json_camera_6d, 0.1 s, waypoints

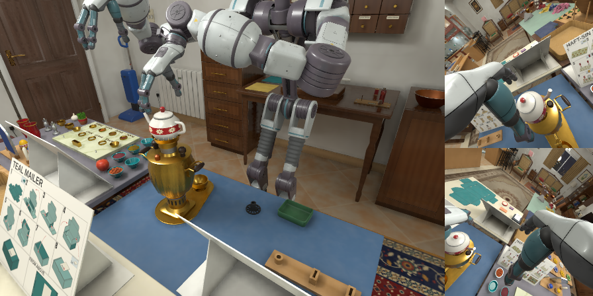R -372 -352 864, 4 87 49, -52 43 -74, 119, tips 21 -14 152, 30 130 154, 6 130 155. L -191 -153 845, 4 87 49, 51 -44 74, 119, tips 21 21 148, 30 -137 150, 6 -137 151. Base. Camera 662, -4 -87 -49
{"right": {"position": [-0.372, -0.352, 0.864], "rotation": [0.856, 0.223, -0.467, -0.516, 0.434, -0.738], "gripper": 0.119, "thumb": [0.021, -0.014, 0.152], "index": [0.030, 0.130, 0.154], "middle": [0.006, 0.130, 0.155]}, "left": {"position": [-0.191, -0.153, 0.845], "rotation": [-0.860, -0.223, 0.460, 0.509, -0.441, 0.739], "gripper": 0.119, "thumb": [0.021, 0.021, 0.148], "index": [0.030, -0.137, 0.150], "middle": [0.006, -0.137, 0.151]}, "base": [0.000, 0.000, 0.000]}

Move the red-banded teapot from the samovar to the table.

{"right": {"position": [-0.371, -0.352, 0.863], "rotation": [0.854, 0.229, -0.467, -0.519, 0.434, -0.736], "gripper": 0.119, "thumb": [0.021, -0.014, 0.152], "index": [0.030, 0.130, 0.154], "middle": [0.006, 0.130, 0.155]}, "left": {"position": [-0.193, -0.146, 0.850], "rotation": [-0.859, -0.227, 0.458, 0.510, -0.436, 0.741], "gripper": 0.119, "thumb": [0.021, 0.021, 0.148], "index": [0.030, -0.137, 0.150], "middle": [0.006, -0.137, 0.150]}, "base": [0.000, 0.000, -0.001]}
